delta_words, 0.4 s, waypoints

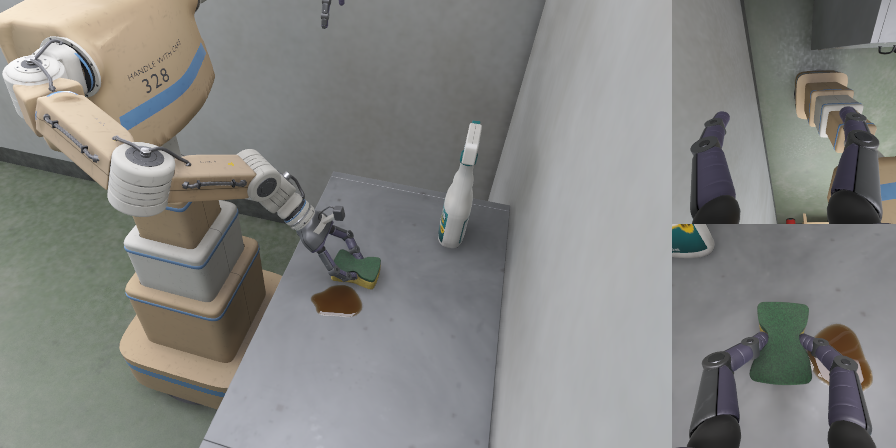R 39 806 681, 68 71 -21, -29 0 -96, 32, tips 0 -26 146, 0 23 147. L -6 535 1314, 0 100 0, -29 0 -96, 126, tips 0 75 146, 0 -74 147. Camera 1734, 0 71 71, 100 0 0

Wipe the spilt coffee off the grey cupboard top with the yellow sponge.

R down 1 near 1 tipaway 0 close 11t500503499i500496499 L near 1
